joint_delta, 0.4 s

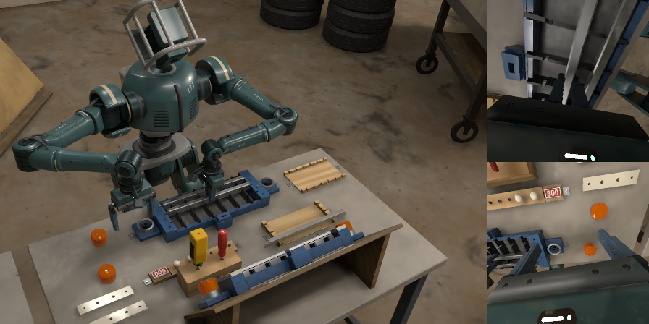R joints 100 70 -91 114 -83 95 -135, 401 -316 202, 0 1 -100, 0 -100 -1, 110. L joints 80 21 -97 118 76 -85 2, 317 21 62, 0 0 -100, -99 11 0, 15. Torso joints 441. Base. Camera 1432 -777 1296, -60 51 -61, 60 80 7

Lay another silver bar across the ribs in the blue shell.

L496499496498494503500485 B500500500
